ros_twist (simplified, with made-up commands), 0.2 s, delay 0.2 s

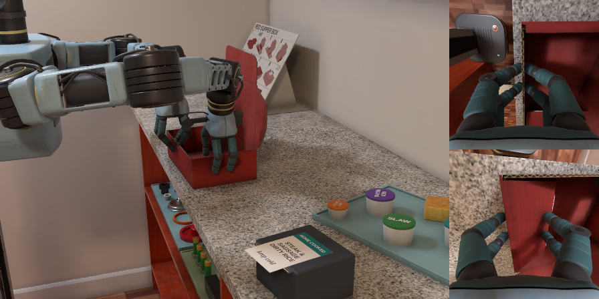R 478 -92 939, -1 25 -97, -5 97 25, 56, tips 19 -35 131, 19 37 131, -19 38 131, -19 -35 131. L 398 52 939, 0 0 -100, 100 4 0, 0, tips 19 5 130, 19 -7 130, -19 -7 131, -19 5 131. Base. Camera 178 -1279 1389, 24 91 -33, 96 -27 -3

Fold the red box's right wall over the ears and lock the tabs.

right_twist: {linear: {x: 0.000, y: -0.017, z: -0.033}, angular: {x: -0.37, y: -0.01, z: 0.00}}
right_gripper: {position: 0.042}
right_thumb: {thumb_x: 0.000, thumb_y: 0.005, thumb_z: 0.000}
right_index: {index_x: 0.000, index_y: 0.000, index_z: 0.000}
right_middle: {middle_x: 0.000, middle_y: -0.005, middle_z: 0.000}
right_ring: {ring_x: 0.000, ring_y: 0.005, ring_z: 0.000}
left_twist: {linear: {x: 0.000, y: 0.000, z: 0.000}, angular: {x: 0.00, y: 0.00, z: 0.00}}
left_gripper: {position: 0.000}
left_thumb: {thumb_x: 0.000, thumb_y: 0.000, thumb_z: 0.000}
left_index: {index_x: 0.000, index_y: 0.000, index_z: 0.000}
left_middle: {middle_x: 0.000, middle_y: 0.000, middle_z: 0.000}
left_ring: {ring_x: 0.000, ring_y: 0.000, ring_z: 0.000}
cmd_vel: {linear: {x: 0.000, y: 0.000}, angular: {z: 0.00}}
